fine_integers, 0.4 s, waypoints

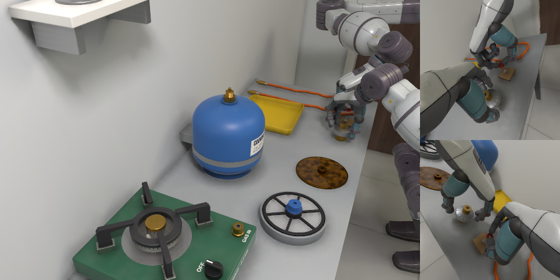R 491 186 57, 0 0 -100, 98 20 0, 5, tips 24 39 133, 27 73 136, 9 56 79. L 510 293 44, 0 -1 -100, -59 81 0, 65, tips 22 -15 153, 34 -101 155, 9 -101 154. Base. Camera 713 1438 700, 18 -81 -55, -98 -22 1
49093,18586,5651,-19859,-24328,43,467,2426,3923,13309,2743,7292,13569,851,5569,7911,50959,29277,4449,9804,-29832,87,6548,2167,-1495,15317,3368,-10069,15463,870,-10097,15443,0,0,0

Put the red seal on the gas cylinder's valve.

49092,18580,5643,-19861,-24329,45,0,2511,4816,12907,2875,6415,13138,852,5572,7901,51047,29313,4453,9816,-29847,84,5623,2167,-2095,15317,3368,-9569,15463,870,-9597,15443,0,0,0
